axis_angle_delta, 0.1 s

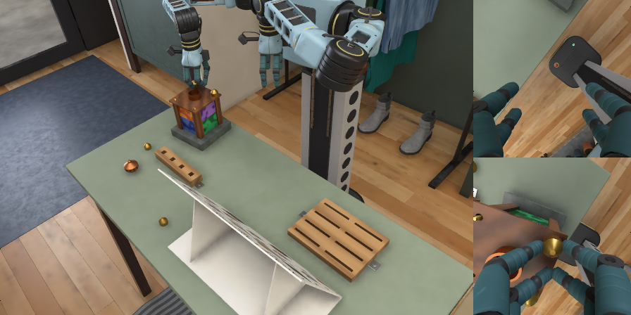R 354 -197 166, -1 1 -100, -87 -49 0, 19, tips 18 -16 131, 19 18 131, -19 6 127, -19 -6 127. L 252 52 251, 0 0 -100, -78 -63 0, 79, tips 19 48 131, 19 -48 131, -19 -48 131, -19 48 131. Base. Camera 988 817 895, -44 -59 -67, -75 66 -10

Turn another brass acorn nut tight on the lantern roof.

right position: -0.7 -0.7 0.1; rotation: 0.00 0.00 1.00 33.0; gripper: 2.2; thumb: 0.0 -0.3 0.0; index: 0.0 0.3 0.0; middle: 0.0 0.3 0.0; ring: 0.0 -0.3 0.0
left position: 0.0 0.0 0.0; gripper: 8.0; thumb: 0.0 0.0 0.0; index: 0.0 0.0 0.0; middle: 0.0 -0.1 0.0; ring: 0.0 0.1 0.0
base: 0.0 0.0 0.0
